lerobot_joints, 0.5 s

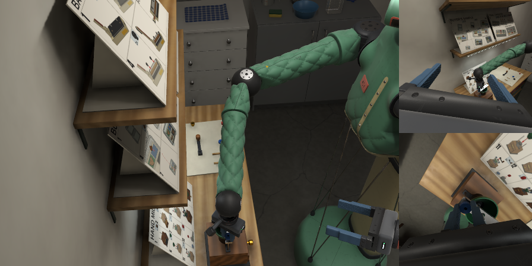R joints 86 -10 -103 67 90 -77 -153, 748 362 210, 0 0 -100, 77 -64 0, 24. L joints 1 54 54 123 104 -75 144, 528 610 683, 82 -55 -16, -57 -74 -35, 110. Torso joints 894. Base. Camera 862 1073 1495, -4 -70 -72, -99 10 -5
{"right_j1.pos": 85.6, "right_j2.pos": -10.0, "right_j3.pos": -102.7, "right_j4.pos": 66.8, "right_j5.pos": 90.2, "right_j6.pos": -76.9, "right_j7.pos": -152.7, "right_grip.pos": 22, "left_j1.pos": 1.2, "left_j2.pos": 53.8, "left_j3.pos": 54.3, "left_j4.pos": 122.7, "left_j5.pos": 104.3, "left_j6.pos": -74.5, "left_j7.pos": 144.4, "left_grip.pos": 100, "t1.pos": 894.5, "forward.pos": 0.0, "left.pos": 0.0, "turn_left.pos": 0.0}

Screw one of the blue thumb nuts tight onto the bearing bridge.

{"right_j1.pos": 85.4, "right_j2.pos": -9.9, "right_j3.pos": -103.2, "right_j4.pos": 66.7, "right_j5.pos": 90.5, "right_j6.pos": -76.4, "right_j7.pos": -125.9, "right_grip.pos": 0, "left_j1.pos": 1.2, "left_j2.pos": 53.9, "left_j3.pos": 54.2, "left_j4.pos": 122.8, "left_j5.pos": 104.2, "left_j6.pos": -74.5, "left_j7.pos": 144.5, "left_grip.pos": 100, "t1.pos": 894.6, "forward.pos": -0.1, "left.pos": 0.2, "turn_left.pos": 0.0}
